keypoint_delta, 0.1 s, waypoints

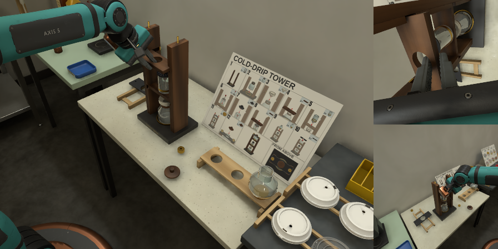R -117 510 870, 41 84 36, -61 55 -57, 14. Base. Camera 804, 0 67 75, 100 0 0

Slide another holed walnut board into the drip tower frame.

R508500508497502497503498503 B500501500
